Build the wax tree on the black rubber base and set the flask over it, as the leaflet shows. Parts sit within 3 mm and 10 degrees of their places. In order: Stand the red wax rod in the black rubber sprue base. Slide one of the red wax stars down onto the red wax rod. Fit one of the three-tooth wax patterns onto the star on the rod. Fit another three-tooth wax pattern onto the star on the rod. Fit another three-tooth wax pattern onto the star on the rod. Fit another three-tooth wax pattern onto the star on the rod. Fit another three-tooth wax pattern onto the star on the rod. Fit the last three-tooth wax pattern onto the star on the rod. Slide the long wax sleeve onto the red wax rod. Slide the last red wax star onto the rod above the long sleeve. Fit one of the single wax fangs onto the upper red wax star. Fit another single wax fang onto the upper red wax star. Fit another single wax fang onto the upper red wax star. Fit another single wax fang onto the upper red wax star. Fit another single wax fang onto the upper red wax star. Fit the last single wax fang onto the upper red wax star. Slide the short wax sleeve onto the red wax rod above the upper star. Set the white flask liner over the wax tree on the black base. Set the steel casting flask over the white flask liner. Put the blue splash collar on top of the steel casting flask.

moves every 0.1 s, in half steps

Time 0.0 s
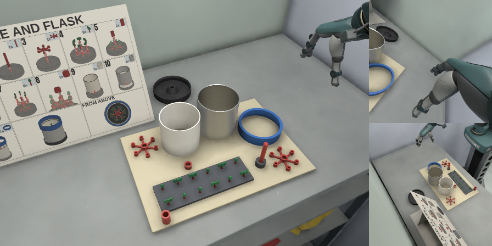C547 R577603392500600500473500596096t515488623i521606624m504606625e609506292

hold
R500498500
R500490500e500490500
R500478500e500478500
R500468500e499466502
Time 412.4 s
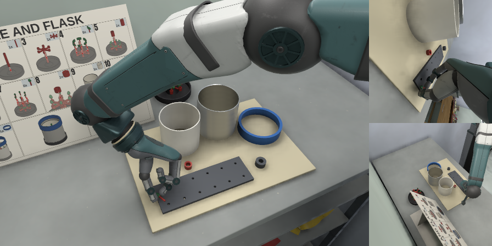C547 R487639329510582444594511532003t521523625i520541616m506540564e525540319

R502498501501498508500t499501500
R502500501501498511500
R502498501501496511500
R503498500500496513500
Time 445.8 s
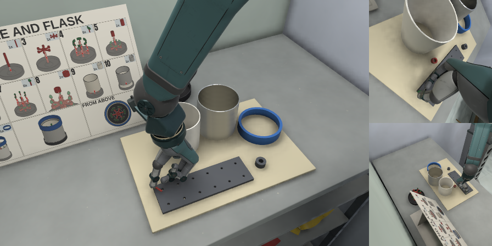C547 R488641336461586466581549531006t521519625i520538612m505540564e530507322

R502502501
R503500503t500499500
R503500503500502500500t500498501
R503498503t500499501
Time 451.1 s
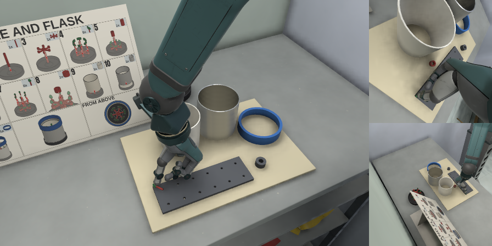C547 R490641338461586467582549530005t521519625i520538612m505540564e531507323

R504500501
R503500503
hold
hold
hold
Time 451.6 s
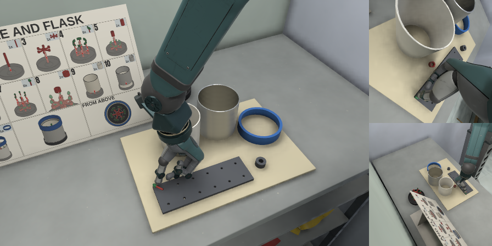C547 R490641338461586467582549529005t521519625i520538612m505540564e531506323

R500494500t500498500
R500490500
R496492499498498496500
R491498498495492493500
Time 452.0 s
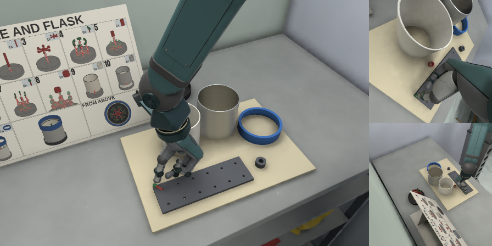C547 R490639338462586466583548530007t521517625i520538612m505540564e532506323

R486500499492486488500
R481498498487484484500
R480500496487482481500
R478500498484480482500
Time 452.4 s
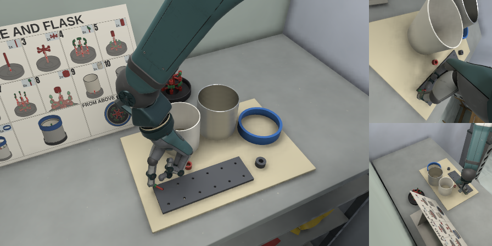C547 R487639337477586454584541536007t521517625i520538612m505540564e529513323

R484500500481476485500
R492500504479470488500
R499502507476468488500
R499504507475468490500
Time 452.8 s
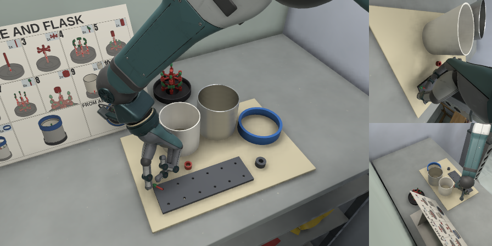C547 R486639337497578438579540547007t521517625i520538612m505540564e527524324

R499504507476472491500
R499502504479478494500
R500502503485486496500
R500502503491492498500
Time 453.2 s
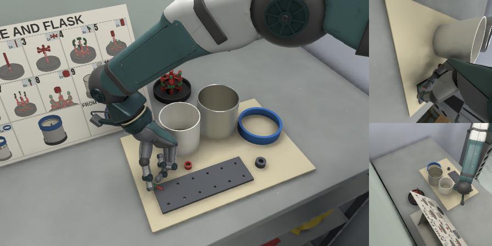C547 R486639337510570429573543552007t521517625i520538612m505540564e527536325

R500504503
R502508501
R500506500500500500500
R500502500
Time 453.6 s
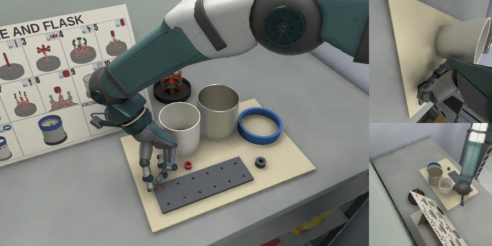C547 R486641337510569428573544553007t521517625i520538612m505540564e528539326

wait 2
R500500500
R500502500
R501504498
hold
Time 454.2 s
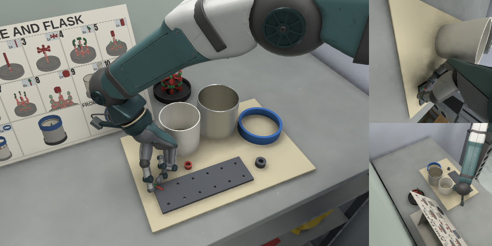C547 R486641337510569428573544553007t521517625i520538612m505540564e528539326

R501502498
R500502500
R500504500
hold
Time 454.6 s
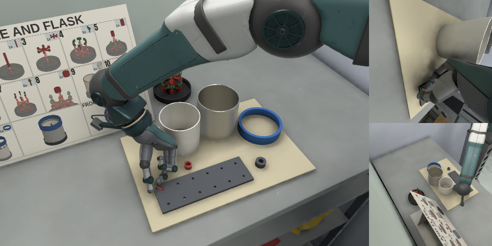C547 R486642337510569428573544553007t521517625i520538612m505540564e528539325

hold
hold
R503498500t500501500
R504496498
R505494497
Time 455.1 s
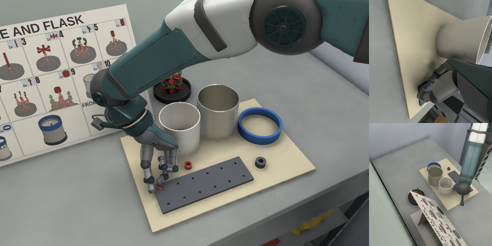C547 R486641337510569428573544553007t521518625i520538612m505540564e527539326

R504494495
R503494497500498500500
R504494495
hold
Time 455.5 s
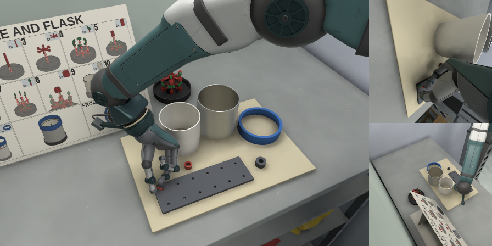C547 R487640336511569428572544553006t521518625i520538612m505540564e527536325

R501498498500500500500
hold
hold
Rt499510500i500502503
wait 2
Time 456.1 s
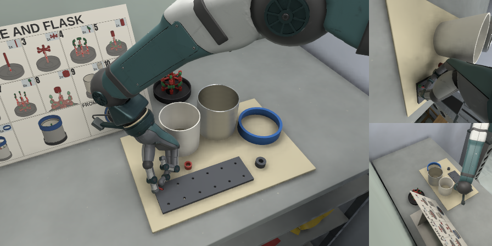C547 R487640336511569428573544553001t520525625i520540615m505540564e527535325

Rt500504499i500501501
hold
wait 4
R499500502499498502500
R496500502499496504500
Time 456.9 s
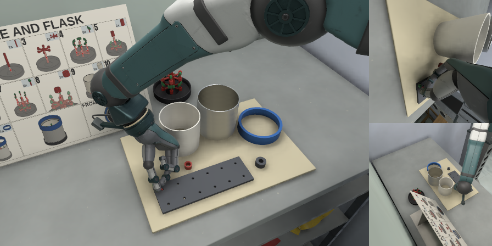C547 R487640336511569428572544553000t520529624i520541615m505540564e527536325

R496502502
R497502500500498503500
R498502499499498502500
R500502500
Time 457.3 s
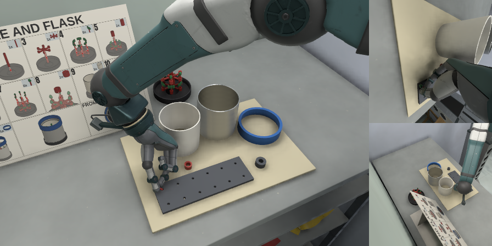C547 R486640336511569428570546554000t520529624i520541615m505540564e527536325

R500504500
R499502502
R496502502
R496502502t500499501i500502501
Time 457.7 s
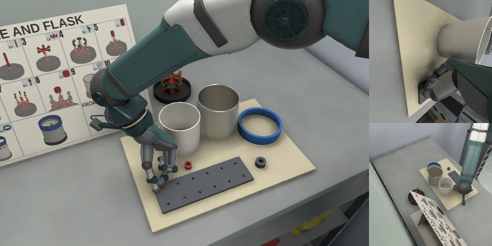C547 R486641336511568428570546555000t520528624i520541615m505540564e527537325

R494500501
hold
R497500500i501500500
Ri500499500
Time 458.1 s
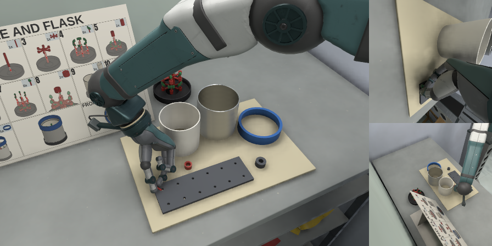C547 R485641336511569428570546555000t520527625i520542616m505540564e527538325

Rt500501500i500498500
Rt500501499
hold
Ri500500499
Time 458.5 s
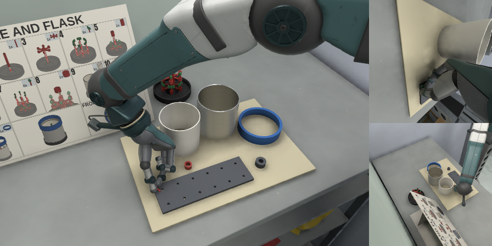C547 R485641336511569428570546555000t520527625i520541616m505540564e527538325

R500498500t501500500
R500494500t501499500i500502499
R500490500t501499501
R499488502t500500501i500501500
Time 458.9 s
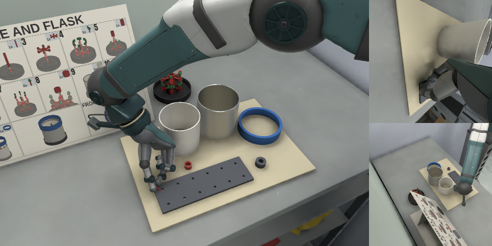C547 R485640336511569428570546555000t521527625i520542615m505540564e527537325

R499492502t500501500i500500501
Ri500499501
hold
hold
Rt500491500i500498497
